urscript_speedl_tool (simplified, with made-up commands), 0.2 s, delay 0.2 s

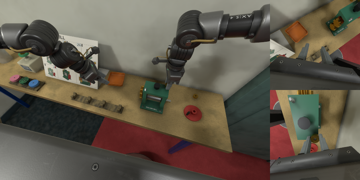R 168 457 363, 0 100 0, 8 0 100, 27. L -153 437 385, 45 86 24, 48 0 -88, 41. Base. Head 12 54. Camera 1483, 0 81 59, 100 0 0

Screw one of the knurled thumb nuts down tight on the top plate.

right: speedl(in_tool([0.001, 0.002, 0.001, -0.01, 0.00, 2.11]), a=5)
right: rq_move(255)
left: speedl(in_tool([0.000, 0.000, 0.000, 0.00, 0.00, 0.00]), a=5)
left: rq_move(161)
set_base([0.000, 0.000, 0.00])
set_head([0.00, 0.00])
